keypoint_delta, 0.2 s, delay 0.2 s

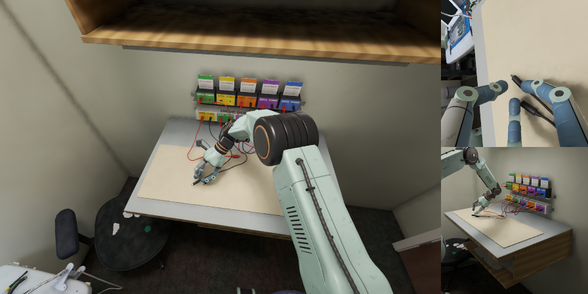R -89 686 412, -58 72 -38, 61 69 39, 23, tips 0 -19 147, 17 10 147, -17 10 147. Base. Head 8 50. Camera 1555, 0 77 64, 100 0 0

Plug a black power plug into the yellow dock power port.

R481526485490482496480481489i501501500m500500500 B500500500
